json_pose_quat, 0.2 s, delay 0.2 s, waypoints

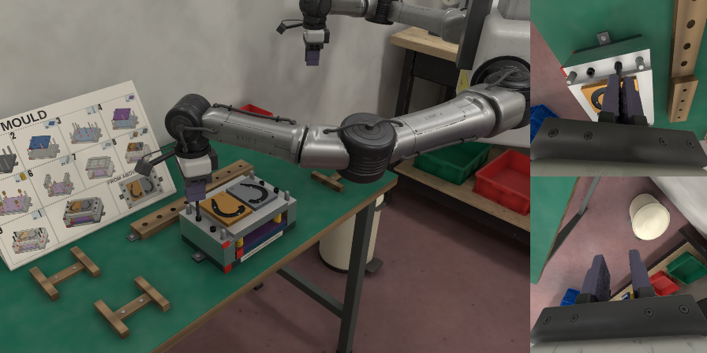R 522 -213 187, 0 1 -100, 28 -96 -1, 28. L 646 510 152, 1 1 -100, 56 -83 0, 6. Base. Camera 312 1278 754, 19 -80 -56, -97 -24 1
{"right": {"position": [0.522, -0.213, 0.187], "rotation": [0.003, -0.990, -0.139, -0.001], "gripper": 0.028}, "left": {"position": [0.646, 0.510, 0.152], "rotation": [0.003, -0.956, -0.294, -0.006], "gripper": 0.006}, "base": [0.000, 0.000, 0.000]}

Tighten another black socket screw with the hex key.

{"right": {"position": [0.523, -0.213, 0.187], "rotation": [0.009, -0.990, -0.138, -0.002]}, "left": {"position": [0.646, 0.509, 0.152], "rotation": [0.001, -0.989, 0.150, -0.010], "gripper": 0.000}, "base": [0.000, 0.000, 0.001]}
